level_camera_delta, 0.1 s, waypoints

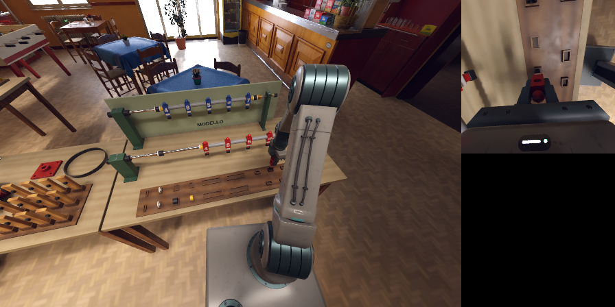R 235 667 512, 0 100 0, 22 0 -98, 23. Base. Camera 764, 0 76 65, 100 0 0

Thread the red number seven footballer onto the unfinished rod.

R510458510500500499477 B500500501
